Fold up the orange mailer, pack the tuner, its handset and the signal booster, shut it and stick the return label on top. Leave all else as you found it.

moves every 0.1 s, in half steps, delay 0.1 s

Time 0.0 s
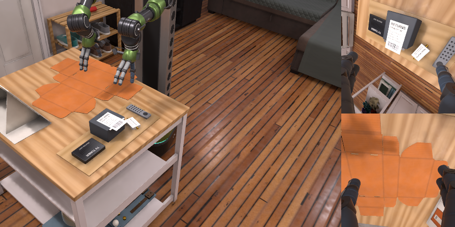C539 R414708601500600500464500407126t500425646i512574647m488574647e413625667 L460703553483588456532548582126t500575645i512426647m488426647e496640644

R500496506 L499498504
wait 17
R497500503498504501500 L505498504499496502500t500499500i500501500m500501500
R490508491487524503500 L525504507499474510500t500491500i500509500m500509500
R483518481476548506500 L548510514500450521500t500488500i500512500m500512500
R477518477468568503500 L564516524502430530500t500489500i500511500m500511500
R476510483466576501500 L570512530505424535500t500489500i500511500m500511500
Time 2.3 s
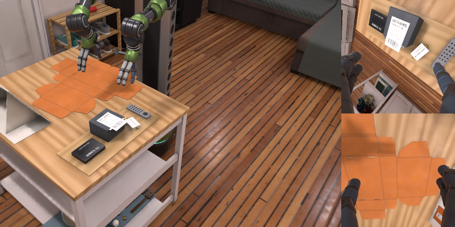C539 R413710599498600495454495412126t500425646i512574647m488574647e412629670 L464703553484587454520549585117t500568646i512434647m488434647e499642646

R476498495468580495500 L572510541509422536500t500489500i500511500m500511500
R481490507471580492500 L570506547511422536500t500489500i500511500m500511500
R486478519475580485500 L565504556514424537500t500489500i500511500m500511500
R492468529477580479500 L559500562516426538500t500489498i500511497m500511497
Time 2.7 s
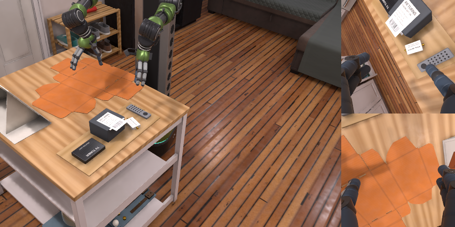C539 R409711597493597479420482443126t500425646i512574647m488574647e409643684 L476706559488586451471545585091t500555646i512446647m488446647e508651656

R499456541478578473500 L555496571522428539500t500489494i500511493m500511493
R506446554482576468500 L551490579524428540500t500488489i500512488m500512488
R515432565484574460500 L544482587528430541500t500487485i500513486m500513486
R520424570485568456500 L536476593531432544500t500488489i500512490m500512490
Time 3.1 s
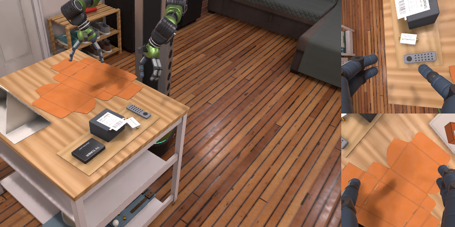C539 R409704602494595470401490487126t500425646i512574647m488574647e409654702 L485705570489589456430524567063t500541641i512461641m488461641e515658669

R516442552490546468500 L528468599535436545500t500496497i500499500m500499500
R510468530495524482500 L520464599535442545500t500496499i500503499m500503499
L511470572526460532500t500500499i500502499m500502499
R499498502 L504484538t500498498i500503497m500503497
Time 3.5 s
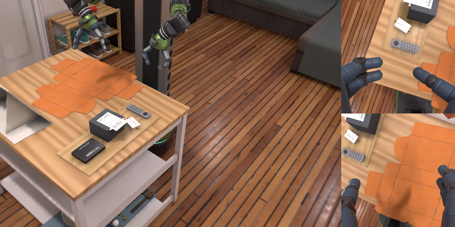C539 R412694611502593465402509518126t500425646i512574647m488574647e411660717 L491701586480592467407493537046t500532632i512468634m488468634e519662683

Li500501498m500501498
Lt500495498i500504499m500504499
Lt500489495i500508497m500508497
L501498504t500497499i500502500m500502500
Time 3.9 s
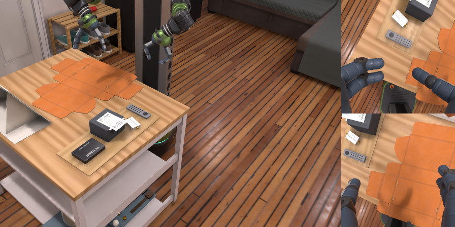C539 R412694611503593465402510518126t500425646i512574647m488574647e411660717 L491699590476593471405484528040t500529630i512472631m488472631e520663687

Lt500501501
hold
R501498504 L501498504
L501498504
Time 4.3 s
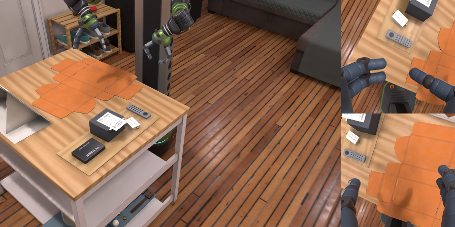C539 R412694611503593464402510518126t500425646i512574647m488574647e411660717 L491699591476593471405484528035t500526629i512474630m488474630e520663688

Lt500501500
L501498504
hold
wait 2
B500499496
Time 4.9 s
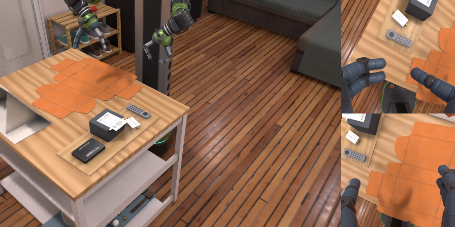C539 R412694611503593464402510518126t500425646i512574647m488574647e411661717 L491699591476593471405484528036t500527629i512474631m488474631e520663688

B498495484
B495489467
B493484450
B491481439
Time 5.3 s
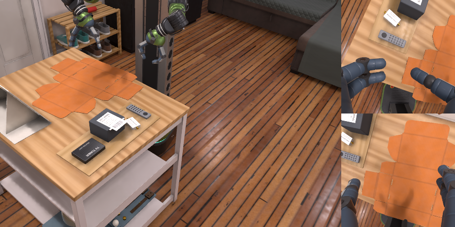C539 R402694617500594465403509524126t500425646i512574647m488574647e408661722 L481699592474593473407483534036t500527629i512474631m488474631e516663687

B491479435
B491480438
B493483447
B494488461
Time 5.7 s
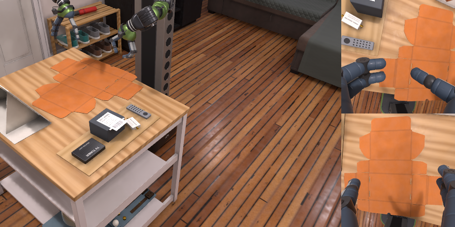C539 R373694640494593465410510541126t500425646i512574647m488574647e399661741 L446698602470593478415484550036t500528629i512474631m488474631e499663688

B497494479
hold
hold
R502500499
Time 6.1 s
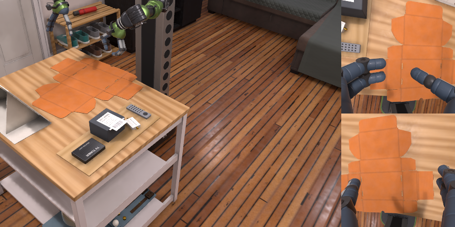C539 R367694647492593465412510546126t500425646i512574647m488574647e397661749 L437699605469593480418484554036t500528629i512474631m488474631e492663689

hold
hold
hold
hold
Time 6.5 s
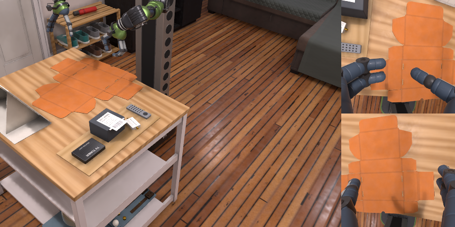C539 R367694647492593465412510546126t500425646i512574647m488574647e397661749 L437699604469593480418484554036t500528629i512474631m488474631e493663689

hold
hold
hold
R501502502 L501502502
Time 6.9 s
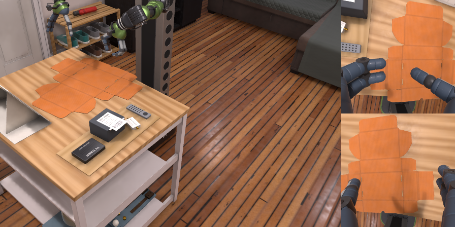C539 R367694647492593465412510546126t500425646i512574647m488574647e397661749 L437699605469593480418484554036t500528629i512474631m488474631e493663689

R501512504e499512498 L501512504e499514498
R501526504e499528498 L501526504e499528498
R501542504e499544498 L499540502e499544498
R499554502e499550498 L499552502e499550498
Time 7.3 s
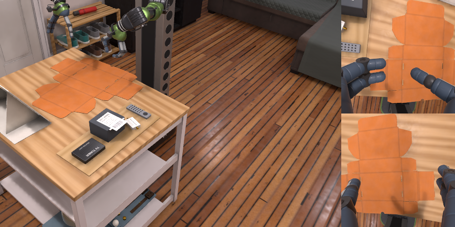C539 R367697647492593465412510546126t500425646i512574647m488574647e397662749 L437702605469593480418484554036t500528629i512474631m488474631e493665689

R500562500e500552500 L500562500e501552498
R500560500e498552499 L501560502e500552500
R501556502e498552499 L501556502e500552500
R501552504e499552498 L501552502e501552498
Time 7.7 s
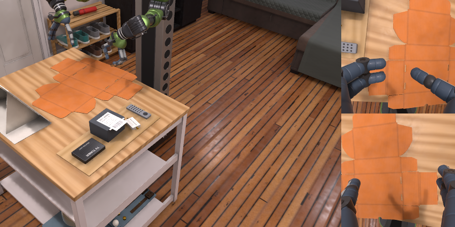C539 R367707647492593465412510546126t500425646i512574647m488574647e397671749 L437712605469593480418484554036t500528629i512474631m488474631e493673689

R501552504e499552498 L501552502e499552498
R499548502e499552498 L499550502e499552498
R499550502e499552498 L499550502e499552498
R499550502e499552498 L499550502e499552498
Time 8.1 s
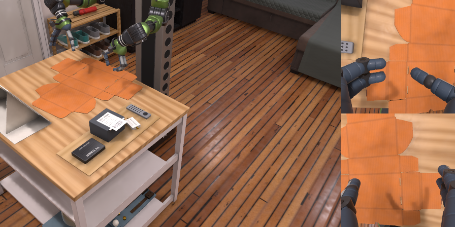C539 R367716647492593465412510546126t500425646i512574647m488574647e397680749 L437721605469593480418484554036t500528629i512474631m488474631e493682689

R501552502e499552498 L501552502e499552498
R501552502e499552498 L501550502e499552498
R501550502e499552498 L501548502e499552498
R501548502e499552498 L499548502e499552498
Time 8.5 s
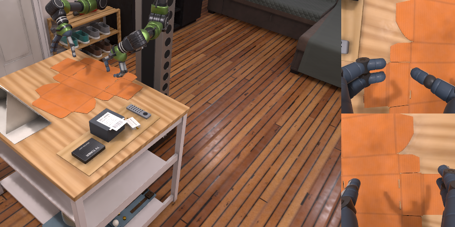C539 R367725647492593465412510546126t500425646i512574647m488574647e397688749 L437730605469593480418484554036t500528629i512474631m488474631e493691689

R501548502e499552498 L499550502e499552498
R499550502e499552498 L499552502e499552498
R499548502e499552498 L501548502e499552498
R499538502e497550495 L501538502e499552496
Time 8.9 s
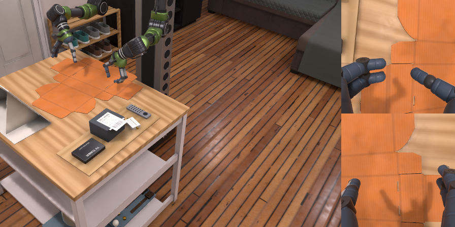C539 R367734647492593465412510546126t500425646i512574647m488574647e397697749 L437738605469593480418484554036t500528629i512474631m488474631e493700689

R501524502e497536495 L501522502e499536496
hold
hold
hold
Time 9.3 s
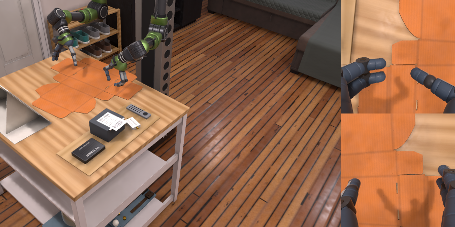C539 R367738647492593465412510546126t500425646i512574647m488574647e397704749 L437742605469593480418484554036t500528629i512474631m488474631e493707689

R501502496 L501502498
R502504492 L502504494
L502504494
R501502496
hold
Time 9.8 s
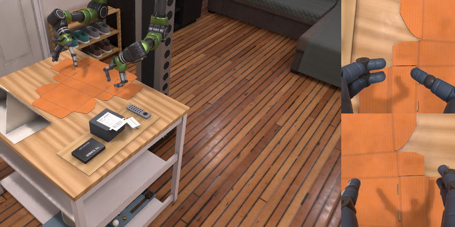C539 R367738646492593465412510546126t500425646i512574647m488574647e397704748 L437743604469593480418484554036t500528629i512474631m488474631e492707688

hold
R501498502
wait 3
L498500501
hold
hold
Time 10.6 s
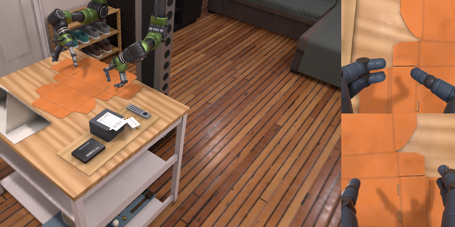C539 R367738646492593465412510546126t500425646i512574647m488574647e397704748 L437743604469593480418484554036t500528629i512474631m488474631e492707688

hold
R492528498 L494528498499498502500
R487558494 L489556495
R481582493 L485580494
R481582493 L485582494
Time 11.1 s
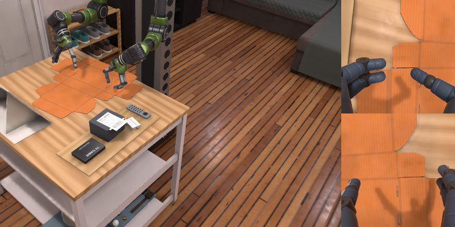C539 R366742645492593465412510546126t500425646i512574647m488574647e397704748 L436747603468593480417483554036t500528629i512474631m488474631e492707688

R487566496 L488566497
R496546501 L496546501
R501530504 L501528504
R503522505 L503522505
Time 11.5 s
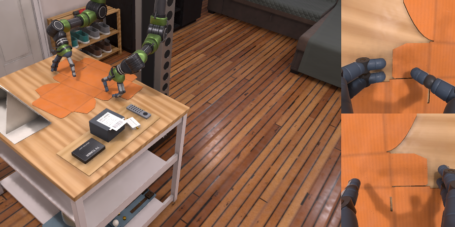C539 R364754644492593465412510546126t500425646i512574647m488574647e396703747 L434759602468593480417483554036t500528629i512474631m488474631e492706687

R503514505 L503514505
hold
hold
hold
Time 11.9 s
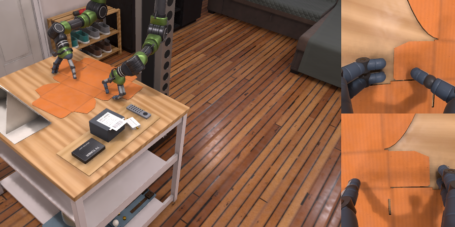C539 R364757645492593465412510546126t500425646i512574647m488574647e396703747 L434761602468592479417484554036t500528629i512474631m488474630e492706687

R506502510 L503502511
R510502517 L507500519
R512502524 L511500526m500498502
R513500527 L515500527
R517500530 L516502532
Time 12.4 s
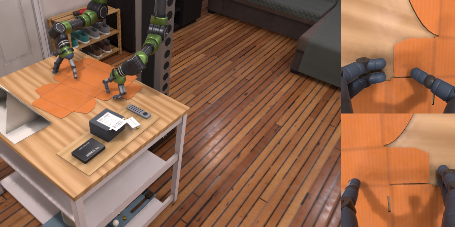C539 R365757646492593465412509546126t500425646i512574647m488575646e397704749 L435761604468592479417484554036t500528629i512474631m488475630e492707689

R519500530 L518502532
R514500523 L513502527
Rm500498501 Lm500498502
hold
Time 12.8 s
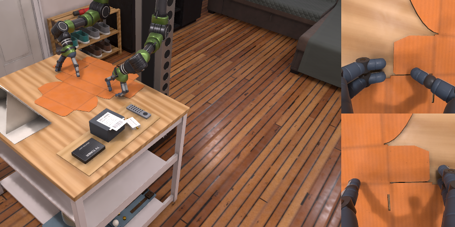C539 R368757651492593465412509546126t500425646i512574647m488575646e399705753 L438761609468592479417484554036t500528629i512474631m488474630e494707694

hold
Rm500497501 Lm500497501
hold
R506494502502500499500 L501496504
R515482500505502497500 L501482504
R536478498514502496500m500497501 L499464527493512496500
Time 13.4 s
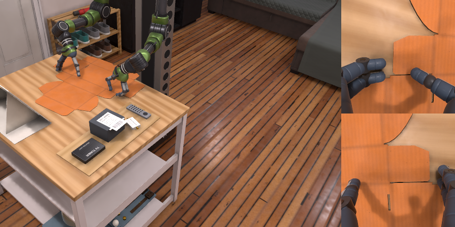C539 R368757651492594466412509546126t500425646i512574647m488574647e400706754 L438761609468593479417484554037t500528629i512474631m488473631e494708694

R559484496524502494500m500500501 L494452567479534486500m500500501
R578496495533502493500m500501500 L488446609469556477500m500502499
R589504494538502492500 L487446634463568469500
R587508493538502492500 L487454644464570467500
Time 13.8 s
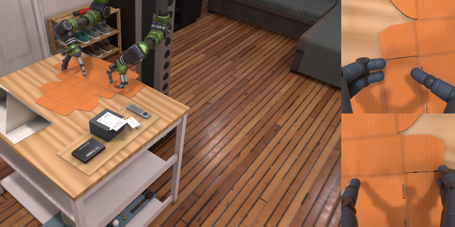C539 R378755651495598480413505548126t500425646i512574647m488573647e400705751 L437754620472592474429498570037t500528629i512474631m488472631e496708701

R581510494535502493500 L482470651466572466500
R562514495527502493500 L481488655467572464500
R538520498 L483500657467572464500
R515524500507500498500 L491506651466572466500
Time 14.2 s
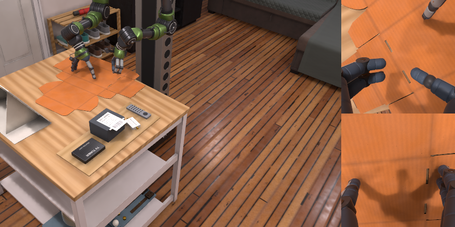C539 R391757650499600499413499550126t500425646i512574647m488574647e401703743 L434749645478591465466526590037t500528629i512474631m488473631e504707714

R503526503 L499504643464572467500
R499522502 L511502630463574471500
L519498616460574474500
L522520593464566481500
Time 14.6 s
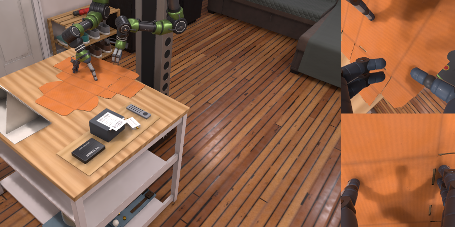C539 R392759650499600500413499550126t500424645i512574646m488575647e401702741 L434749668478586454511549587037t500528629i512474631m488473631e519704716

R499518504m500499500 L517560565470552487500
L512588539481534493500
L506588516
L501566504496506499500
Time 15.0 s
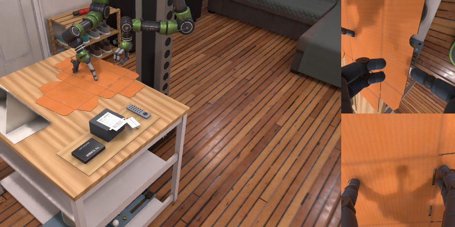C539 R392760650500600500413500550126t500425645i512575646m488575646e401702741 L437759679471580447538560570037t500528629i512474631m488473631e531701710

Ri500498501 L498540501
Rm500498501 L498520501
L500508500
hold
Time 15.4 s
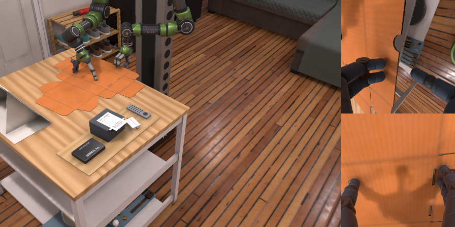C539 R392760650500600500413500550126t500425645i512575646m488575646e401702741 L437766679470579447539561569037t500528629i512474631m488473631e531701709

Rt500501501
hold
Ri500498501m500497501
hold
Rt500501500
Ri500497501
L499500498
hold
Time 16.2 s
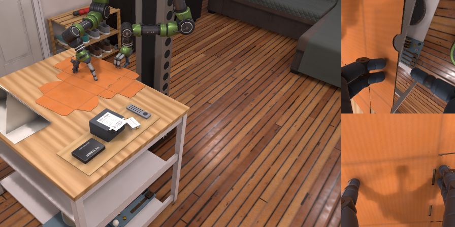C539 R392759650500600500413500550126t500424645i512575646m488574646e401702741 L437766679470579447539561569037t500528629i512474631m488473631e531701709

Rt500502501m500497502
hold
hold
L490498485
L481496470
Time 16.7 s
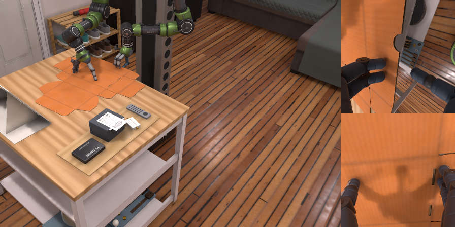C539 R392759650499600500413499550126t500425645i512574646m488575647e401702741 L437766679470579447539561569037t500528629i512474631m488473631e531701709

L477492462
Ri500497502 L481488465
L488482476
Rm500496501 L494476486
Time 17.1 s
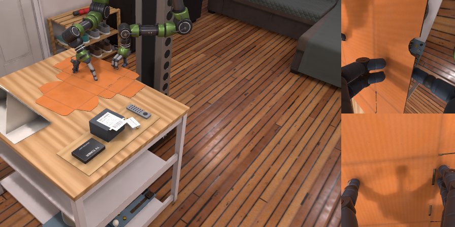C539 R392759650499600500413499550126t500425645i512574646m488574647e401702741 L434765674470579447539561569037t500528629i512474631m488473631e527703711

Rt500502501 L496466493
L495458495
L494452490
L492448485
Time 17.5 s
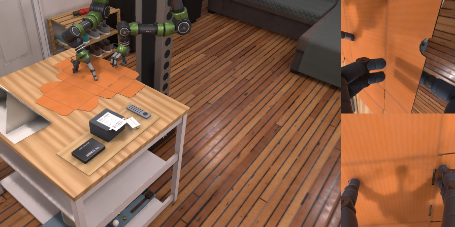C539 R392759650499600500413499550126t500424645i512574647m488574646e401702741 L433760672470579447539561569038t500529630i512474631m488473631e526703712

L486448477t500497499
Ri500497501 L481448470t500496499
Ri500497500 L475454462t500494498
Rt500503501 L473462455t500493498
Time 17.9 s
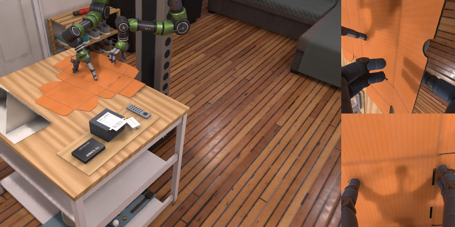C539 R392759649499600500413499550126t500425645i512574647m488575646e401702741 L432752669470579447539561569041t500531631i512474631m488473631e523704712

Rm500496502 L470472452
L470480450t500492498
L473488455
R500520506 L476494460t500493498
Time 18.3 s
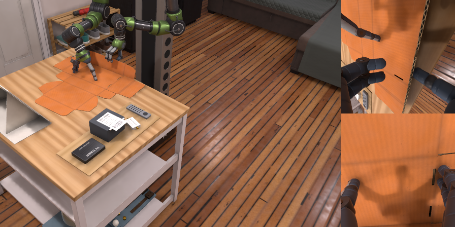C539 R392759649499600500414499550126t500425645i512574646m488574646e401702741 L428747662470580447539561569039t500530630i512474631m488473631e516706712

L482498474t500493498
Lt500494498
Rm500495502 L495500495
Ri500497502
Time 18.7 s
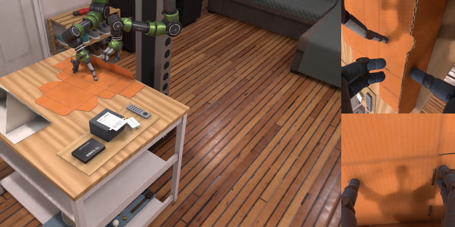C539 R392760649499600500414499550126t500425645i512574646m488574647e401702741 L425746657470580447539561569035t500526629i512474631m488473631e511707710

Rt500503502 Lt500497499
hold
L499502502t500499500i500505500m500505500
L504504509t500500501
Rt500504501 L511506520i500505500m500505500
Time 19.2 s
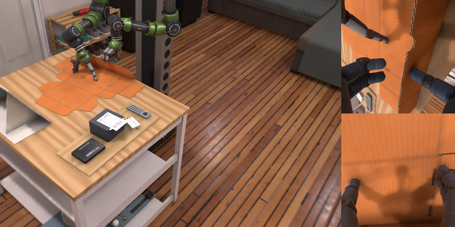C539 R392759649499600500414499550126t500424646i512574647m488574647e401702741 L425746657470580447539561569034t500525629i512474631m488474631e511707710

L517510528t500501501i500505500m500505500
L520514533i500505500m500505500
Ri500497501 L519516535i500505500m500505500
Rt500504502 L519518536i500505500m500505500
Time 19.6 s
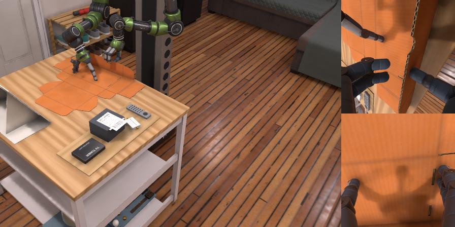C539 R392759649499600500414499550126t500425645i512574647m488574647e401702741 L427747661470579447539561569028t500526630i512481631m488480631e515706711

L517520534i500505500m500505500
L517522530i500505500m500505500
L514520525i500505500m500505500
L513518520i500505500m500505500
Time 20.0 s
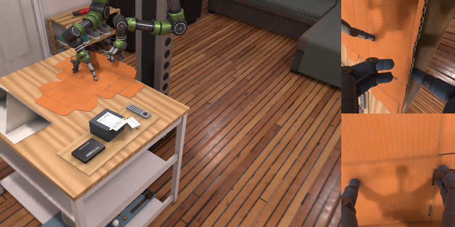C539 R392759649499600500414499550126t500425645i512574647m488574647e401702741 L430750667470579447539561569023t500526630i512486631m488486631e521705712

L510516517i500505500m500505500
L506516514499500502500i500505500m500505500
L507516512495500503500i500505500m500505500
L506514510495500503500t500499500i500501500m500501500
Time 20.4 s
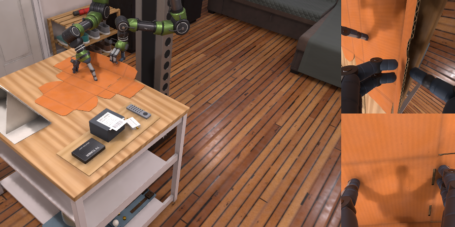C539 R392759649499600500414499550126t500425645i512574647m488574647e401702741 L432753670470579447539561569017t500526630i512492631m488491631e524704712

L503510505495502503500t500494498i500502499m500502499
Lt500489495i500505496m500505496
Rt500505502 L500502500t500486492i500508494m500508494
Lt500489494i500508495
